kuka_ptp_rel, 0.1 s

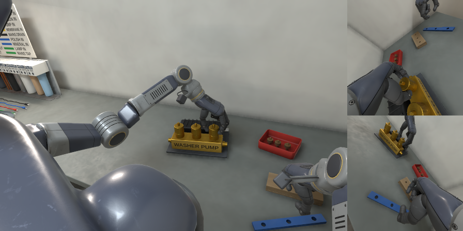R joints 84 62 -71 103 79 -79 -23, 448 -339 96, 0 0 -100, 84 54 0, 22, tips 17 21 107, 17 72 108, 6 44 74, -10 40 66, -21 39 59. L joints -6 71 -26 38 55 -81 -51, 639 -38 101, 0 0 -100, -26 96 0, 32, tips 14 -23 124, 24 -70 125, 6 -70 125, -10 -43 56, -22 -41 51. Torso joints 588. Base. Camera -1 -334 594, 69 51 -51, 54 -84 -11

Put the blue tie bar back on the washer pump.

R: GRIP(21.4)
L: PTP_REL {A1 0.80, A2 -2.74, A3 -0.90, A4 6.19, A5 -4.21, A6 1.73, A7 10.29}
L: GRIP(35.1)
L: SET_thumb({thumb_x -0.5, thumb_y 1.5, thumb_z 0.0})
L: SET_index({index_x 0.1, index_y -1.4, index_z -0.1})
L: SET_middle({middle_x 0.3, middle_y -1.9, middle_z 0.0})
